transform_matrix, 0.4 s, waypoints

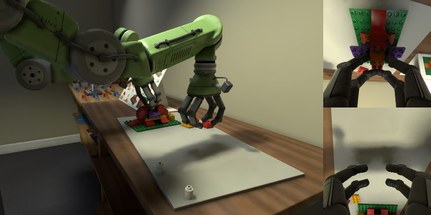R 505 -96 826, 0 0 -100, -98 -21 0, 35, tips 18 -26 131, 18 26 130, -18 26 131, -18 -26 131. L 453 177 842, 40 6 -91, -15 99 0, 25, tips 18 20 146, 18 -21 146, -18 -5 142, -18 5 142. Base. Camera 174 -596 1018, 37 90 -23, 93 -38 0
right matrix: 0.213 -0.977 0.002 0.505 -0.977 -0.213 0.002 -0.096 -0.001 -0.002 -1.000 0.826; gripper: 0.035; thumb: 0.018 -0.026 0.131; index: 0.018 0.026 0.130; middle: -0.018 0.026 0.131; ring: -0.018 -0.026 0.131
left matrix: -0.903 -0.149 0.402 0.453 -0.136 0.989 0.062 0.177 -0.407 0.002 -0.914 0.842; gripper: 0.025; thumb: 0.018 0.020 0.146; index: 0.018 -0.021 0.146; middle: -0.018 -0.005 0.142; ring: -0.018 0.005 0.142
base: 0.000 0.000 0.000

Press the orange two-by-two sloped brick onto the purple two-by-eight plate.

left matrix: -0.903 -0.150 0.403 0.453 -0.137 0.989 0.062 0.177 -0.407 0.001 -0.913 0.844; gripper: 0.029; thumb: 0.018 0.023 0.146; index: 0.018 -0.023 0.146; middle: -0.018 -0.008 0.142; ring: -0.018 0.007 0.142
